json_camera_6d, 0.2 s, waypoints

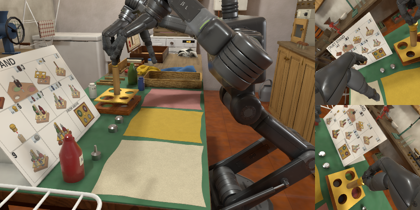R -167 -194 984, 0 94 35, -89 16 -42, 0, tips 15 43 124, 23 50 125, 7 48 124, -10 42 57, -22 42 52. L -69 -137 771, 0 93 36, 100 -1 2, 96, tips 15 12 123, 21 -106 124, 4 -106 125, -13 -107 122, -28 -104 102. Base. Camera 385, 0 -93 -36
{"right": {"position": [-0.167, -0.194, 0.984], "rotation": [0.451, 0.314, -0.835, -0.892, 0.156, -0.423], "gripper": 0.000, "thumb": [0.015, 0.043, 0.124], "index": [0.023, 0.050, 0.125], "middle": [0.007, 0.048, 0.124], "ring": [-0.010, 0.042, 0.057], "little": [-0.022, 0.042, 0.052]}, "left": {"position": [-0.069, -0.137, 0.771], "rotation": [-0.027, -0.361, 0.932, 1.000, -0.013, 0.023], "gripper": 0.096, "thumb": [0.015, 0.012, 0.123], "index": [0.021, -0.106, 0.124], "middle": [0.004, -0.106, 0.125], "ring": [-0.013, -0.107, 0.122], "little": [-0.028, -0.104, 0.102]}, "base": [0.000, 0.000, 0.000]}

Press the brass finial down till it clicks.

{"right": {"position": [-0.166, -0.178, 0.990], "rotation": [0.450, 0.312, -0.836, -0.893, 0.164, -0.420], "gripper": 0.000, "thumb": [0.018, 0.062, 0.115], "index": [0.020, 0.040, 0.120], "middle": [0.005, 0.040, 0.119], "ring": [-0.010, 0.042, 0.057], "little": [-0.021, 0.042, 0.051]}, "left": {"position": [-0.069, -0.137, 0.771], "rotation": [-0.027, -0.360, 0.932, 1.000, -0.012, 0.024], "gripper": 0.096, "thumb": [0.015, 0.012, 0.123], "index": [0.021, -0.106, 0.124], "middle": [0.004, -0.106, 0.125], "ring": [-0.013, -0.107, 0.122], "little": [-0.028, -0.104, 0.102]}, "base": [0.000, 0.000, 0.000]}
